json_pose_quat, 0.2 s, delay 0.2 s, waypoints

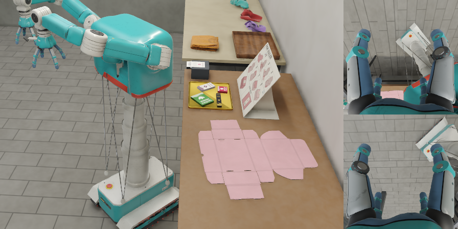R 332 -470 330, 0 0 -100, 0 100 0, 126, tips 0 -73 123, 72 0 123, 0 72 123, -72 0 123. L 409 -78 373, 0 0 -100, 0 -100 0, 126, tips 0 73 123, 73 0 123, 0 -73 123, -73 0 123. Base. Camera 1049 1479 1174, -55 -61 -56, -75 66 2
{"right": {"position": [0.332, -0.470, 0.330], "rotation": [0.001, 0.001, 1.000, 0.001], "gripper": 0.126, "thumb": [0.000, -0.073, 0.123], "index": [0.072, 0.000, 0.123], "middle": [0.000, 0.072, 0.123], "ring": [-0.072, 0.000, 0.123]}, "left": {"position": [0.409, -0.078, 0.373], "rotation": [0.001, -1.000, 0.001, -0.001], "gripper": 0.126, "thumb": [0.000, 0.073, 0.123], "index": [0.073, 0.000, 0.123], "middle": [0.000, -0.073, 0.123], "ring": [-0.073, 0.000, 0.123]}, "base": [0.000, 0.000, 0.000]}

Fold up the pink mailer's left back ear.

{"right": {"position": [0.335, -0.468, 0.329], "rotation": [0.000, 0.000, 1.000, 0.000]}, "left": {"position": [0.412, -0.074, 0.372], "rotation": [0.000, -1.000, 0.000, 0.000]}, "base": [0.016, -0.004, 0.087]}
